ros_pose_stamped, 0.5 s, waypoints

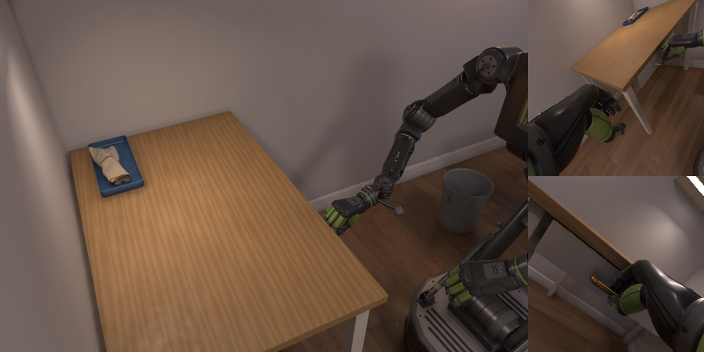R 525 -248 712, 61 5 -79, 78 10 62, 6, tips 16 34 124, 21 56 125, 5 55 125, -13 54 122, -28 52 109. L 445 150 856, 0 -25 -97, -84 52 -14, 24, tips 15 -27 124, 21 -66 125, 4 -67 126, -12 -67 121, -28 -69 109. Base. Camera 1091 545 1672, -32 -73 -60, -91 42 -4
right_pose: {position: {x: 0.5253, y: -0.2485, z: 0.7120}, orientation: {x: 0.629, y: 0.706, z: 0.237, w: 0.223}}
right_gripper: {position: 0.0058}
right_thumb: {thumb_x: 0.0160, thumb_y: 0.0345, thumb_z: 0.1238}
right_index: {index_x: 0.0215, index_y: 0.0557, index_z: 0.1254}
right_middle: {middle_x: 0.0047, middle_y: 0.0548, middle_z: 0.1249}
right_ring: {ring_x: -0.0128, ring_y: 0.0535, ring_z: 0.1215}
right_little: {little_x: -0.0277, little_y: 0.0523, little_z: 0.1092}
left_pose: {position: {x: 0.4449, y: 0.1505, z: 0.8560}, orientation: {x: 0.478, y: -0.870, z: 0.111, w: 0.058}}
left_gripper: {position: 0.0242}
left_thumb: {thumb_x: 0.0151, thumb_y: -0.0272, thumb_z: 0.1241}
left_index: {index_x: 0.0212, index_y: -0.0660, index_z: 0.1250}
left_middle: {middle_x: 0.0039, middle_y: -0.0667, middle_z: 0.1257}
left_ring: {ring_x: -0.0123, ring_y: -0.0669, ring_z: 0.1212}
left_little: {little_x: -0.0278, little_y: -0.0691, little_z: 0.1092}
base: {forward: 0.0000, left: 0.0000, turn_left: 0.000}

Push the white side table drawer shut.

right_pose: {position: {x: 0.5271, y: -0.2493, z: 0.7120}, orientation: {x: 0.630, y: 0.704, z: 0.240, w: 0.222}}
right_gripper: {position: 0.0000}
right_thumb: {thumb_x: 0.0195, thumb_y: 0.0659, thumb_z: 0.1092}
right_index: {index_x: 0.0202, index_y: 0.0386, index_z: 0.1183}
right_middle: {middle_x: 0.0049, middle_y: 0.0468, middle_z: 0.1210}
right_ring: {ring_x: -0.0121, ring_y: 0.0500, ring_z: 0.1197}
right_little: {little_x: -0.0277, little_y: 0.0527, little_z: 0.1092}
left_gripper: {position: 0.0256}
left_thumb: {thumb_x: 0.0150, thumb_y: -0.0277, thumb_z: 0.1241}
left_middle: {middle_x: 0.0039, middle_y: -0.0668, middle_z: 0.1257}
left_ring: {ring_x: -0.0123, ring_y: -0.0669, ring_z: 0.1211}
left_little: {little_x: -0.0272, little_y: -0.0690, little_z: 0.1087}
base: {forward: 0.0000, left: 0.0002, turn_left: 0.000}
